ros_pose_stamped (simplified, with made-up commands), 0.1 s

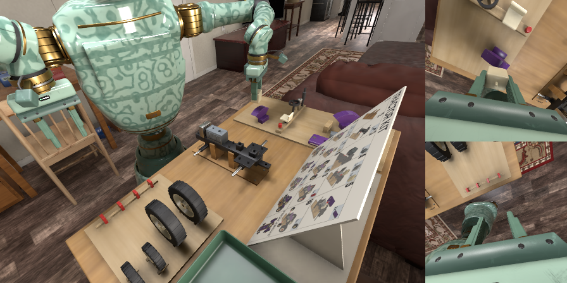R 386 -241 232, 1 0 -100, 17 -99 0, 47. L 329 370 122, 0 0 -100, 56 -83 0, 41. Base. Camera 917 -126 498, -71 34 -61, 50 86 -9
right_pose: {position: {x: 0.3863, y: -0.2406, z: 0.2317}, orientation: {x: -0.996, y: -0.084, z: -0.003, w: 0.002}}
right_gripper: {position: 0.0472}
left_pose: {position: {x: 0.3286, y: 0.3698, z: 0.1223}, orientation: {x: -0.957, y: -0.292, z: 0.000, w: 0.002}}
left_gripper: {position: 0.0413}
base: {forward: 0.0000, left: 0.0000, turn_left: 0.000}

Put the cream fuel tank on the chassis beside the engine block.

right_pose: {position: {x: 0.3859, y: -0.2407, z: 0.2318}, orientation: {x: -0.996, y: -0.084, z: -0.003, w: 0.002}}
left_pose: {position: {x: 0.3587, y: 0.3269, z: 0.1348}, orientation: {x: -0.963, y: -0.269, z: -0.002, w: -0.001}}
left_gripper: {position: 0.0015}
base: {forward: 0.0000, left: 0.0001, turn_left: 0.000}
